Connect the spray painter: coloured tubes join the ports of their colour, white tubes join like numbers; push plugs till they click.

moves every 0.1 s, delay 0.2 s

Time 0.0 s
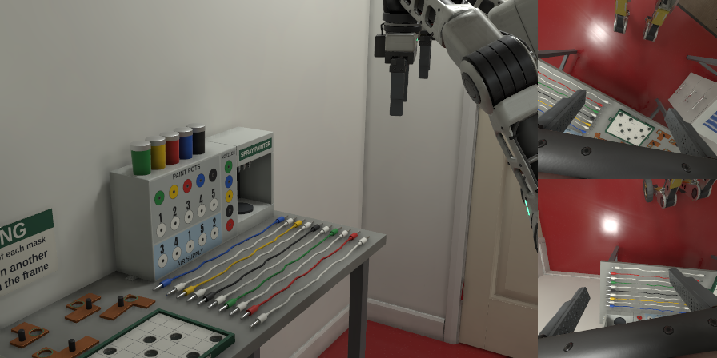C517 R590566664500600500476500403110e647545634 L556563556500600500476500403110e578538494

hold
L498504498499502499500
L496510494497505498500e487506497
L492517489494509496500e481510496
L488524485492513495500
L486528483490515495500
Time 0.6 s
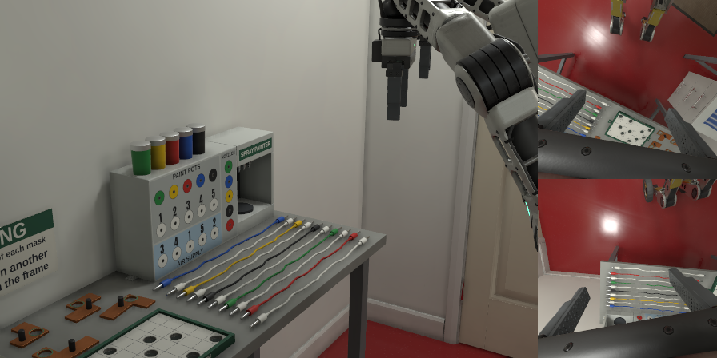C517 R590566664500600500476500403110e647545634 L554567553503600495469496405110e574540493

L486529483490515495500
L485528483490515494500e487510499
L485528482490516494500e491507500
L485528482490516494500e493506500
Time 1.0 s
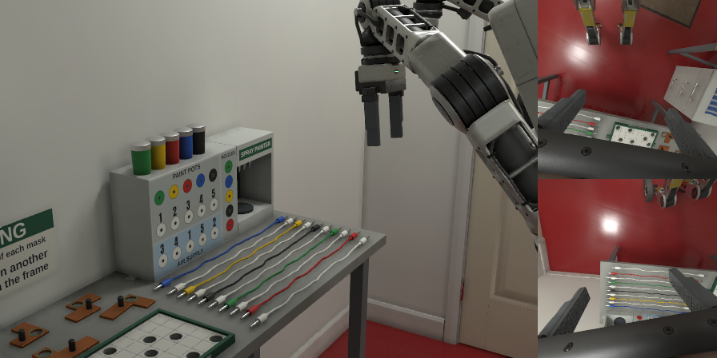C517 R590567664500600500476500403110e647545634 L548579546508598480448487415110e566545491

L486528483490515494500e492507501
L485528483490515494500e491508502
L484527483490515495500e491509502
L484527483491516495500e490510502
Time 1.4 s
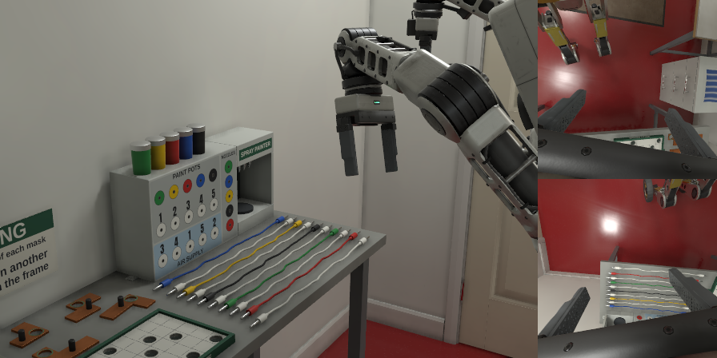C517 R590566664500600500476500403110e647545634 L542591538511593464429482432110e563548492

L485527483491516494500e490511501
L485528483490515494500e491510503
L484528483490515494500e492509504
L484527483490516495500
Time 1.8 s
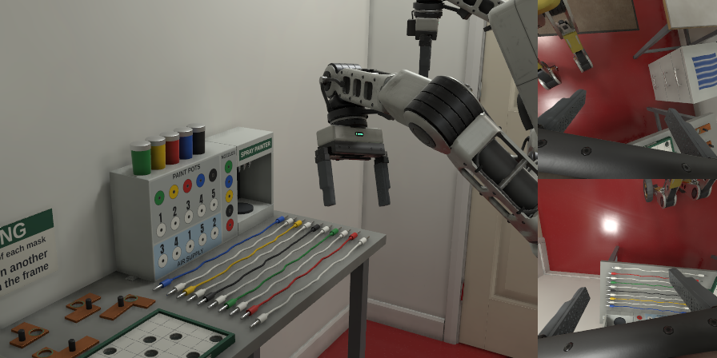C517 R590566664500600500476500403110e647545634 L535603531508586449414480453110e559553492

L484527483490516495500
L484527483490515494500
L483527483491515494500
L483527483491515495500
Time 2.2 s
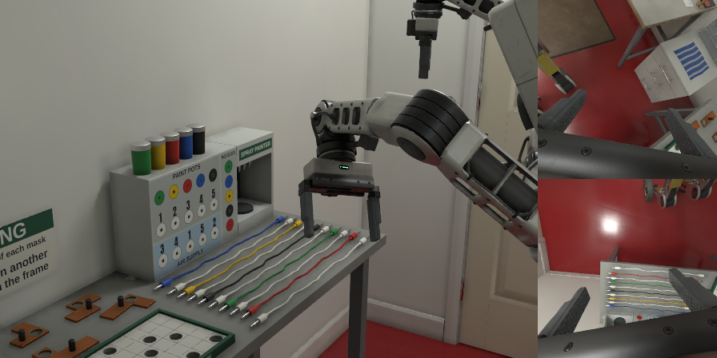C517 R590566664500600500476500403110e647545634 L528615523502576436404483477110e554558493

L483527484491515495500e492513503
L483527484490515494500e493513504
L483527485490516494500e493513504
L484525486491515495500
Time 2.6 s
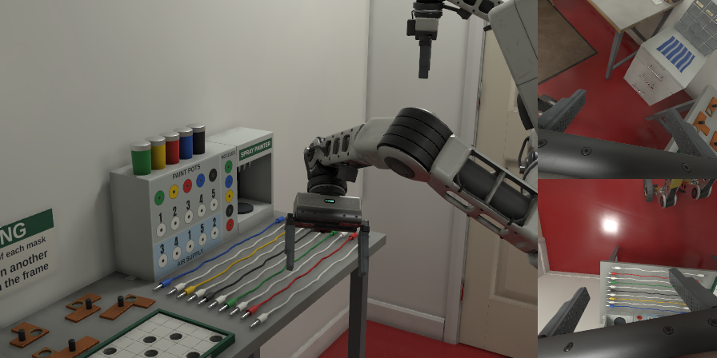C517 R590567664500600500476500403110e647545634 L521627516493567426400490501110e550564494

L486522488492513496500
L490516490494509497500
L493511494496506498500
L496507496498504498500
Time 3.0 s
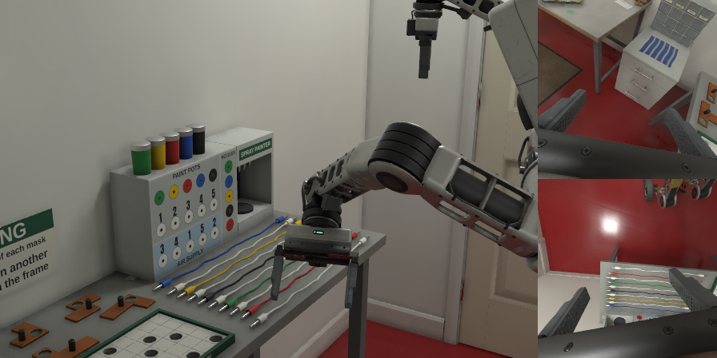C517 R590567664500600500476500403110e647545634 L515636511482559421402498520110e547569495

hold
hold
hold
hold
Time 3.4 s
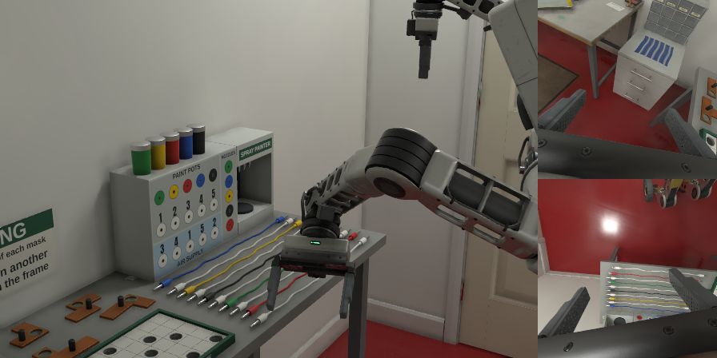C517 R590566664500600500476500403110e647545634 L514638510481558421403500524110e547570495

R501500500
R502500500500499501500
R505501501499498501500
R507501502498497501500
R510501502498497502500e510503501
R512502502498496503500e513503500
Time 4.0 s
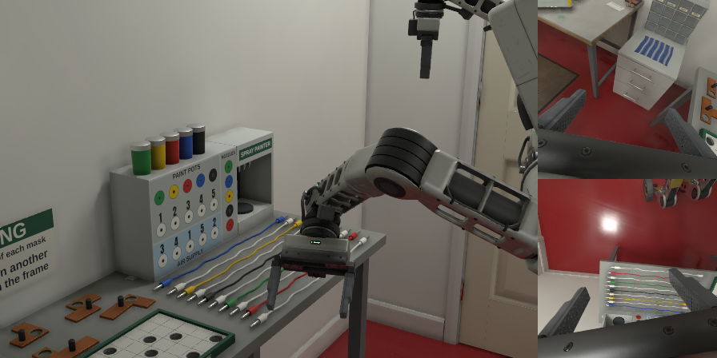C517 R592567664499600499478499403110e648546635 L514638510481558421403500524110e547570495

R514502502497494504500e515505502
R515504502497493504500e517507504
R516505502496492504500e519509504
R517506501496491505500e519511504
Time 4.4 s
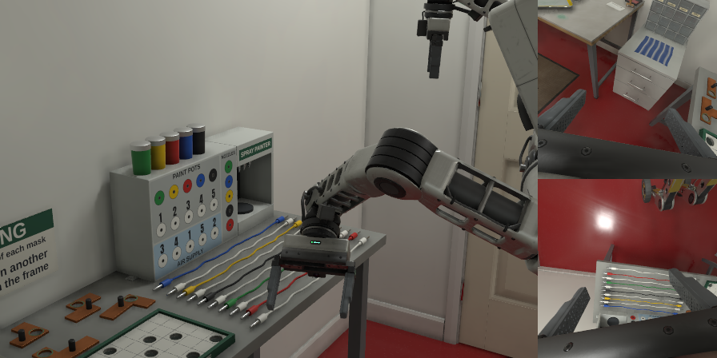C517 R598568665494600494486494401110e655549636 L514638510481558421403500524110e547570495

R517508500496490506500e521513505
R517510499496488507500e522515505
R517511499495486507500e521517506
R516512498495485508500e520520507
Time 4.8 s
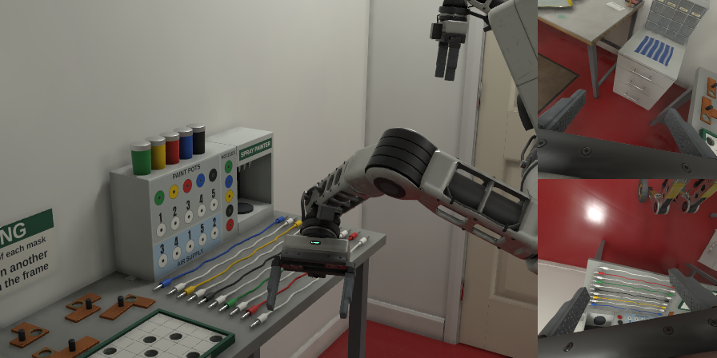C517 R604571665487598488500488401110e664554638 L514638510481558421403500524110e547570495

R514514496495484509500e520522507
R512515494495482510500e520524506
R510516493496481511500e517526508
R507517491496479512500e515528509
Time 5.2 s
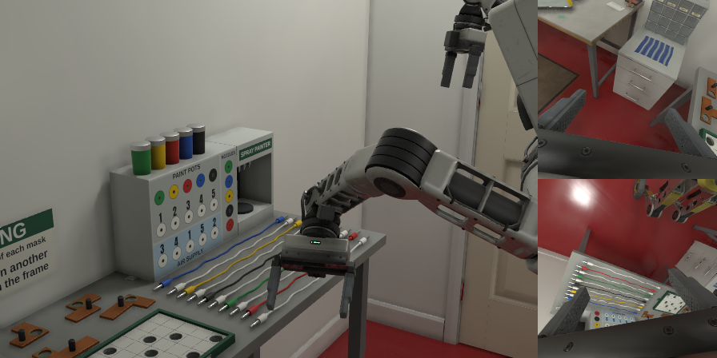C517 R611577664478594475528482406110e673563641 L514638510481558421403500524110e547570495

R505517489496477513500e512530510
R502516487497476513500e509530510
R499515485498475514500e505530510
R495515483499474515500e501530511
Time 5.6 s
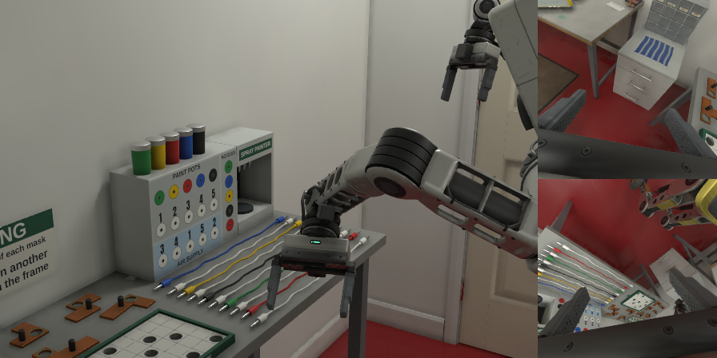C517 R613583660471588463556485419110e678576645 L514638510481558421403500524110e547570495

R491516481499474515500e496531513
R485519481499474513500e488531516
R477525482498475509500e478530519
R465533483497478503500e465530523
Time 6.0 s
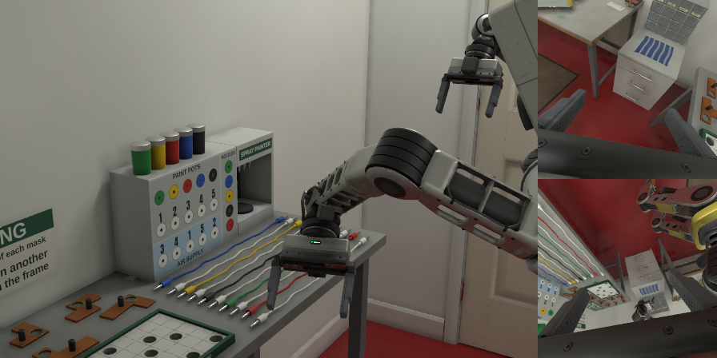C517 R609591651470580449587501451110e677589650 L514638510481558421403500524110e547570495

R456538482497484495500e455524523
R451541481499489489500e449515519
R452543479502492485500e445511515
R455543476506493483500e443507511 Le500500500
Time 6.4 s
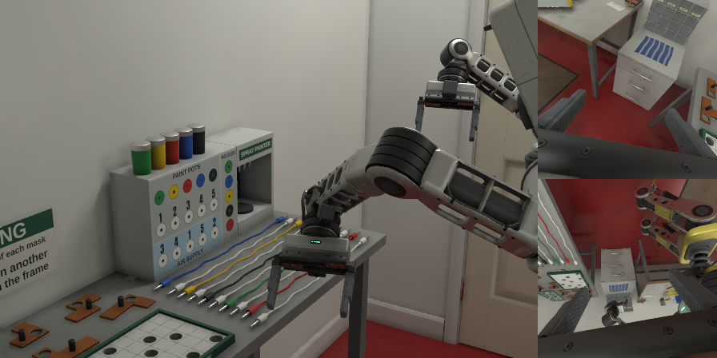C517 R592607644488579440597495475110e659599659 L514638510481558421403500524110e547570495

R458541474510494483500e443502504
R461538473514494484500e443496500
R466536473517494485500e445493496
R472533476519494487500e450489492
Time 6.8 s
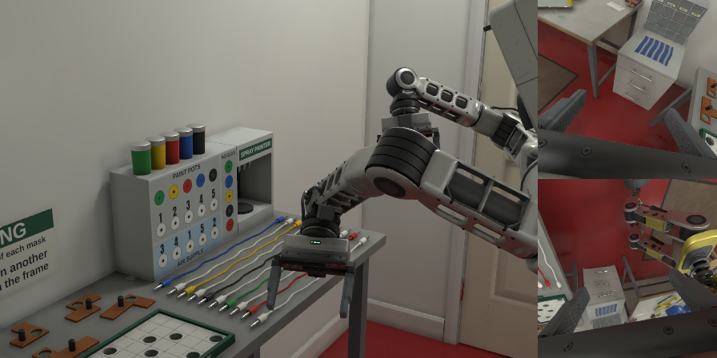C517 R576622634511585448595477482110e634601662 L514638510481558421403500524110e547570495

R476530479521494489500e451487488 L500500500
R479526483523494492500e455484485
R481522487525494494500e458482482
R483519492525495496500e463479480
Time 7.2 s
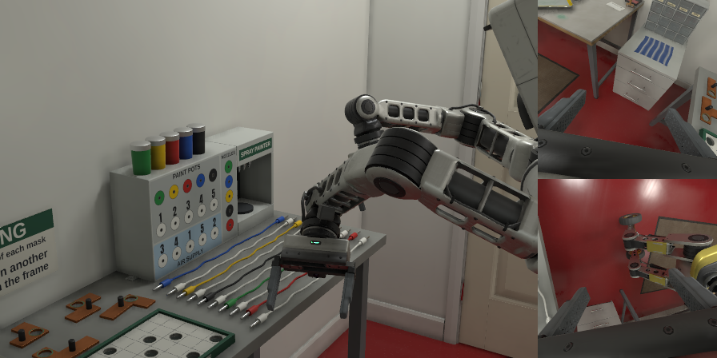C517 R563637623533593481591464481110e613595657 L514638510481558421403500524110e547570495

R485515496525495498500e466479478
R486511500525495499500e470479477
R486507503525495500500e473480476
R486503506524495502500e476480475
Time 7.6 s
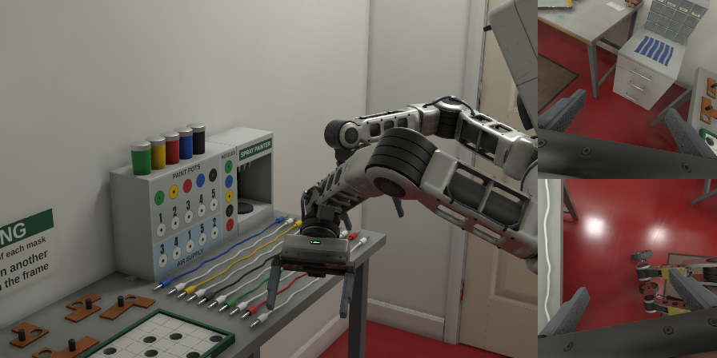C517 R557644621537591519591468475110e598586648 L514637510481558421403500524110e547570495

R487500508523496503500e481480476
R488497509521496503500e484482477
R488495510519496503500e486484478
R489493510518496504500e489484479
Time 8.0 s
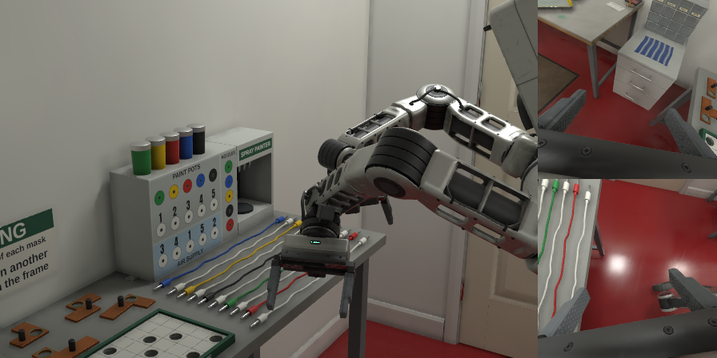C517 R552644624532582548594479472110e589578637 L514638510481558421403500524110e547570495

R490491509517496504500e491487481
R491491508515497504500e492489483
R492492507512498503500e494491486
R493492506510498503500e496492488
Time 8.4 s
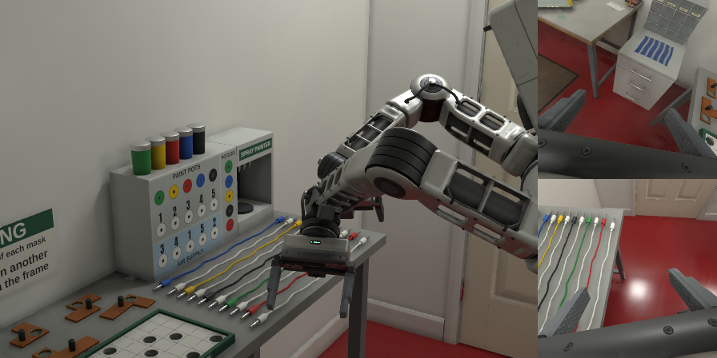C517 R547641628525568569596491474110e585573629 L514638510481558421403500524110e547570495

R495493505508498502500e497494490
R496495503505498502500e498495493
R498497502503499501500
R499499501
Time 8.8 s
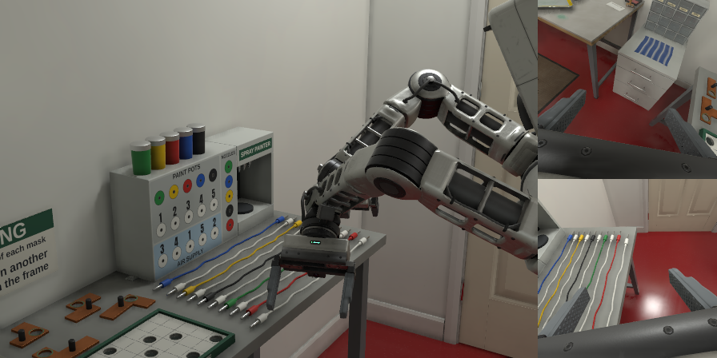C517 R544638631520559578597499476110e583570625 L514638510481558421403500524110e547570495

hold
hold
hold
B500500496
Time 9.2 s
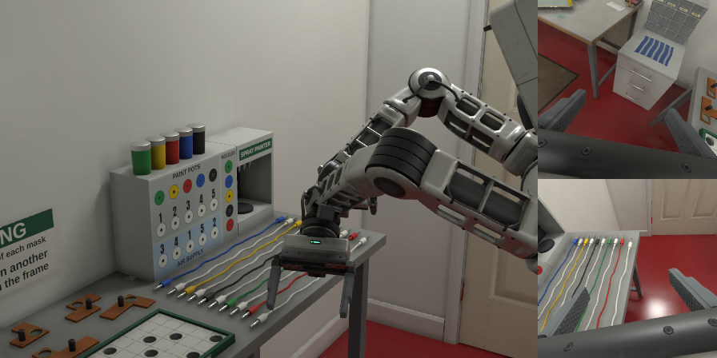C517 R544638631520557580597500476110e583570624 L514638510481558421403500524110e547570495

B500500488
B500500478
R501500501 L500500501 B500500468
B500500459
L500500501 B500500450
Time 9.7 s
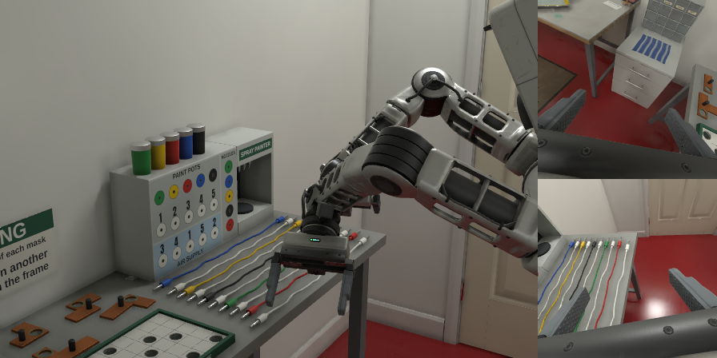C517 R548638635523557579596500472110e589570627 L513638515477558422404500528110e545570500

B500500442
R501500500 L500500501 B500500435
B500500429
R501500501 B500500424
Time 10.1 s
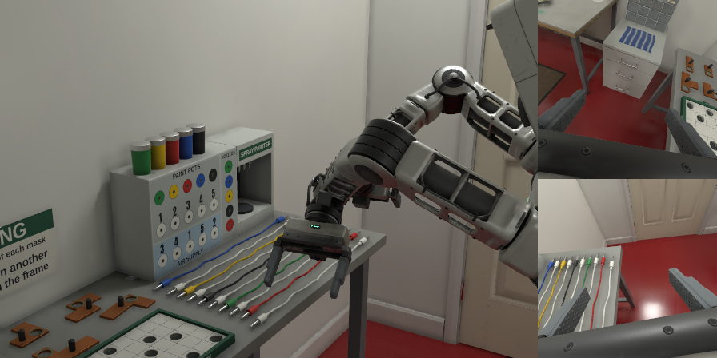C517 R566638648535557574590500457110e606570634 L512638535465558426410500543110e541570516

B500500421
B500500419
B500500418
B500500418
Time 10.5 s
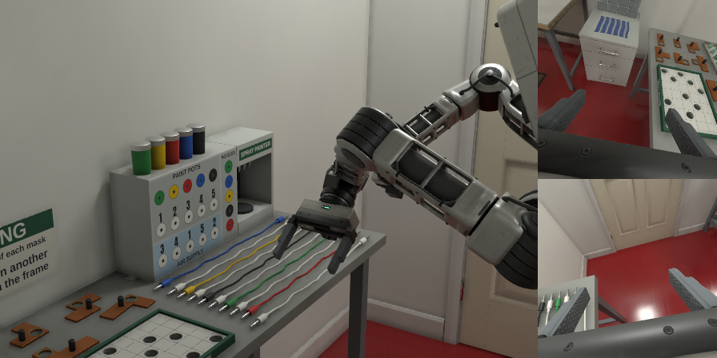C517 R598638662553557563577500436110e631570639 L518638567448558437423500564110e541570539

B500500420
B500500423
B500500428
B500500433
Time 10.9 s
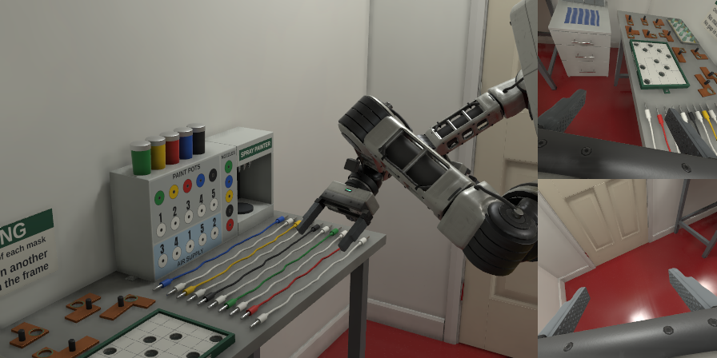C517 R627638668565557550561500421110e657570637 L528638592436557450439500579110e545571562

B500500439
R499500500 B500500446
B500500455
B500500464
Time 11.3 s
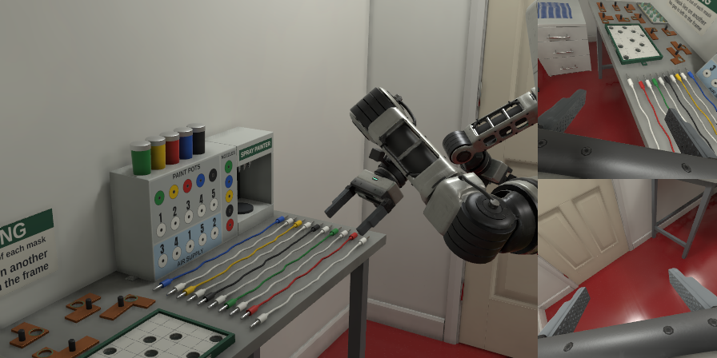C517 R656638667574557535543500410110e676570632 L544638613426557464457500590110e553570578

B500500473
R499500500 L499500499 B500500483
R498500500
B506500505
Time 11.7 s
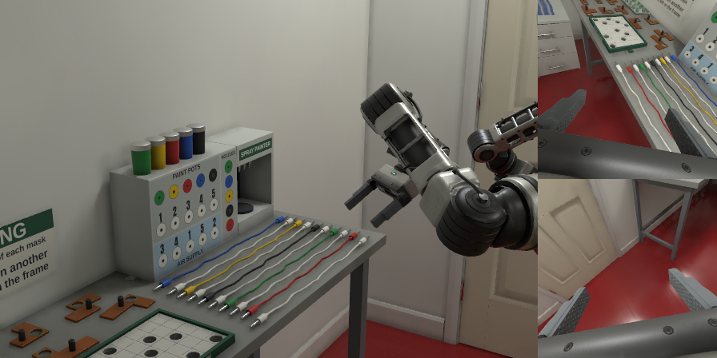C517 R667638665577557529536500407110e684570629 L551638621424557471464500593110e557570586

B516500518
L499501501 B527501531
R498501502 L498501501 B538502543
B548502553
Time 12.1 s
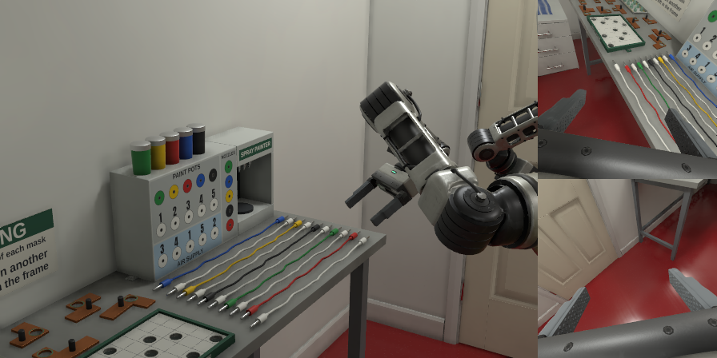C517 R659638671575557532540500408110e677570636 L545637622425557468461500592110e552570587

B555503561
R499501501 L499501500 B561504568
B565504573
B567504576
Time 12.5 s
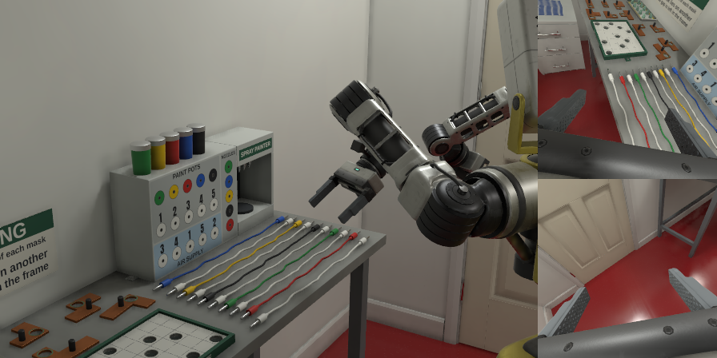C517 R624638693568557545555500416110e648570662 L520637625432557455445500584110e534570591

B567505576
B565505574
B561504569
B555503562
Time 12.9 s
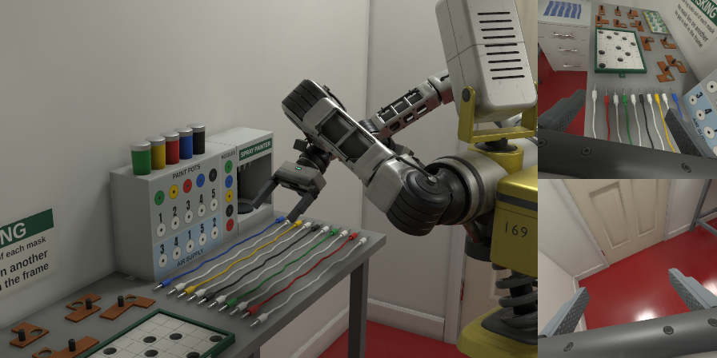C517 R581638710558557557570500429110e606570686 L493638622442558442430500571110e510570592

B548503554
L501500500 B539502544
B528501532
R502499500 L501499501 B517500520
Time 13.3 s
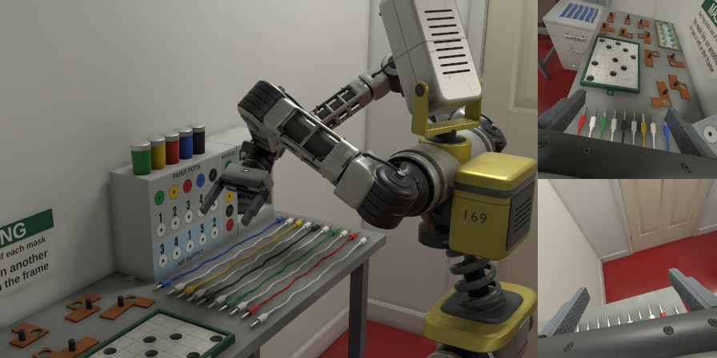C517 R540638718547557567582500442110e571570698 L469638616453558433418500557110e492570589

hold
R502499500
R502500500
L501500500
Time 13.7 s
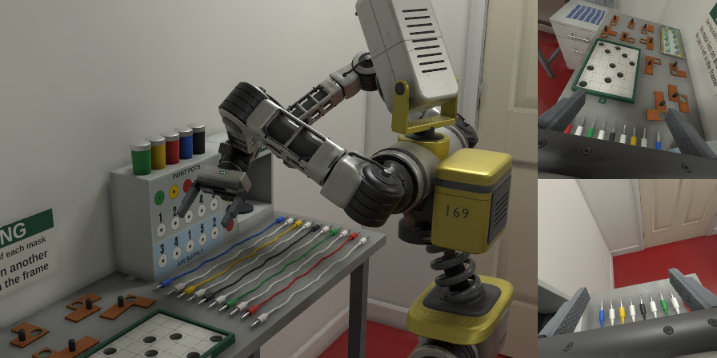C517 R529638719544557569585500447110e564570700 L462638613457558431415500553110e489570588

hold
hold
hold
R495508504500500500460 L495508504500500500460
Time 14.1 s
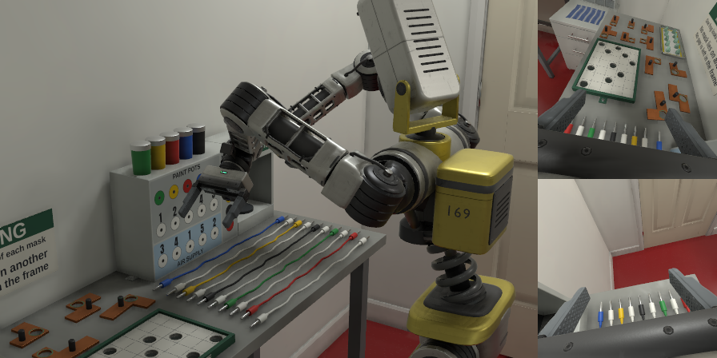C517 R529638719544557569585500447110e565570700 L463638613456558431415500553110e489570589

R490517508500500500460 L489517509500500500460
R484527513500501500460 L483527514500500500460
R481532516500501500460 L479533516500500500460
R479535518500500500460 L478535517500501500460
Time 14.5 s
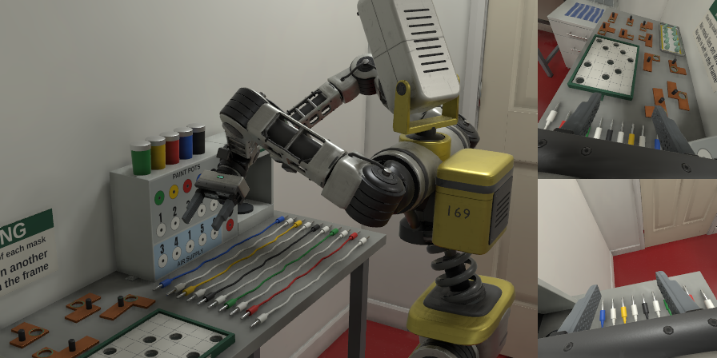C517 R526644722544557569584500446068e561575700 L459644617457558431415500553061e488576592

R479536517500500500481e483536498 L478536518500501500487
R481538515e485540498 L480537516
R484539513e489542498 L483539514e503547512
R490537508e491536497 L489538509e502544507
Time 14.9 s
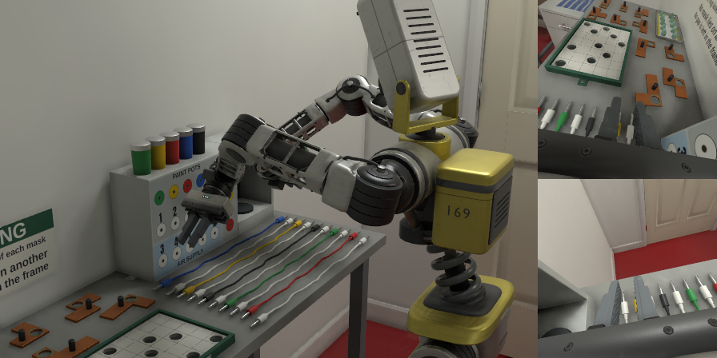C517 R517659729545557568584499445019e553590699 L450659624457557430415501553019e489593601

R495534504500500501500e495531497 L495535503e503537502
R498525501e498524499 L499525502501501501500e502525501
R500517500e500517500 L500517500e501515500
R500508500 L500508500e500508500
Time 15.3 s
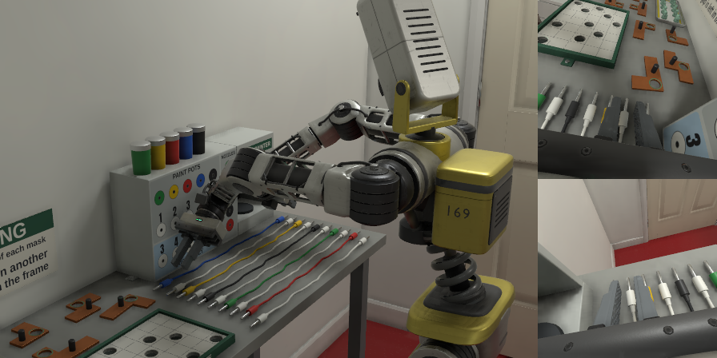C517 R514674731545557568584500445019e551604697 L447673626456557431416500554019e491609603

Le500502500
hold
hold
R499508500500498500500 L498508501
